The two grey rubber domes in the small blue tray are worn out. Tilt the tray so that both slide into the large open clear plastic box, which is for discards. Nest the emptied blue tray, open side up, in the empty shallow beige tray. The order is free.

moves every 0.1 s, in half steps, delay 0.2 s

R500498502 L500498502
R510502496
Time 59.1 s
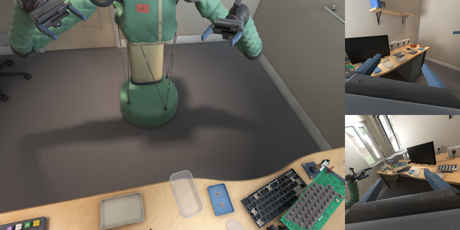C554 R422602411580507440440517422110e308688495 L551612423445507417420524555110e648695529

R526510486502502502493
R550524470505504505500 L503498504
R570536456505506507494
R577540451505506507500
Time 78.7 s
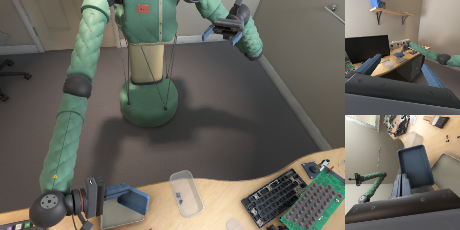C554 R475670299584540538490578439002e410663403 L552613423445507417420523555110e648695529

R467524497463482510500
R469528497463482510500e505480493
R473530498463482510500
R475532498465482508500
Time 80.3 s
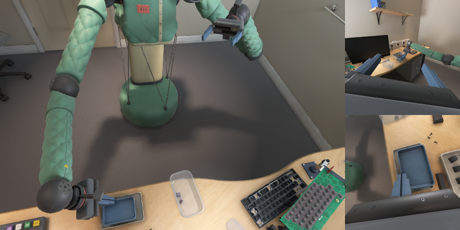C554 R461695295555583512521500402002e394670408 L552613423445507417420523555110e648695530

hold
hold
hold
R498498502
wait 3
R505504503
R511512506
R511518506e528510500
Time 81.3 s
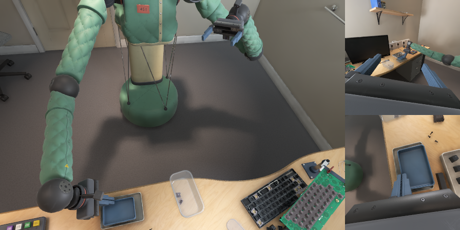C554 R461696295555583512521500402002e394671408 L552613423445507417420523555110e648695530

R503518504e524508500
R500514502
R498510502
hold
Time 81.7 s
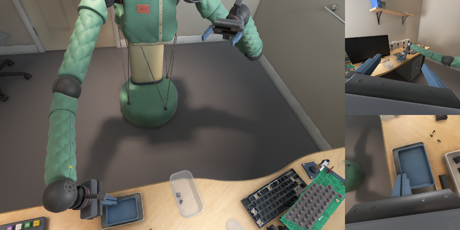C554 R462700295555583512521500402002e396673409 L552613423445507417420523555110e648695530

R498500502
hold
hold
R498498502500500500510
hold
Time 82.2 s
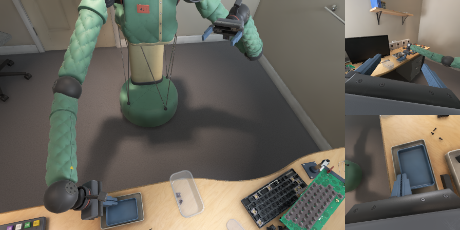C554 R463701295555583512521500402002e396674409 L552613423445507417420523555110e648695530

hold
hold
R498494500
R500486498
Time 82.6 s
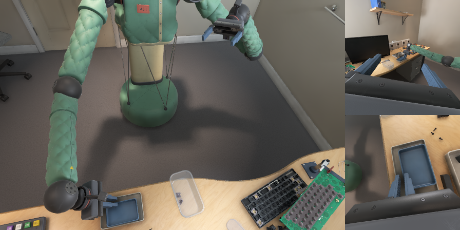C554 R463701295555583512521500402012e396674409 L552613423445507417420523555110e648695530

R498466498
R492440499
R482416499498500500518
R469398497
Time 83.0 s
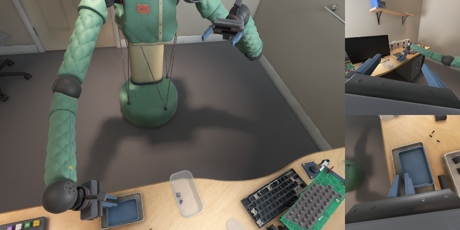C554 R462695295555583512521500402012e396671408 L552613423445507417420523555110e648695530

R461398494500500500538
R458412492
R467438495502500500519
R475456498e513472490
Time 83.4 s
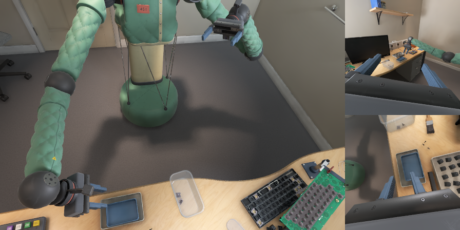C554 R455676293555583512521500402050e392661405 L552612423445507417420523555110e648695530

R486474500
R494488501
hold
hold
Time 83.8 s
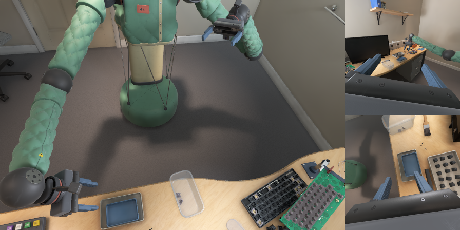C554 R452670293555583512521501402060e392658404 L552613423445507417420523555110e648695529

hold
hold
hold
hold
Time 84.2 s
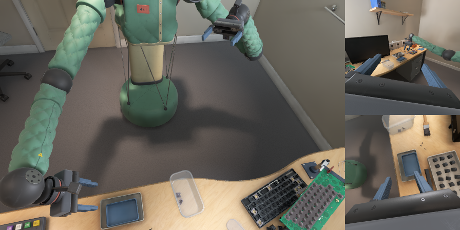C554 R452670293555583512521501402060e392658404 L551613423445507417420523555110e648695529

hold
hold
hold
hold
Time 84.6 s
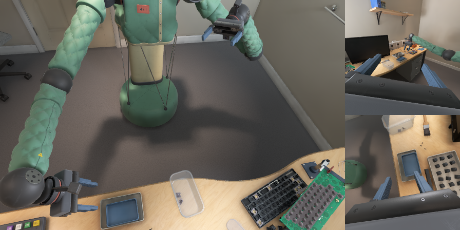C554 R452670293555583512521501402060e392658404 L551613423445507417420523555110e648695529

done
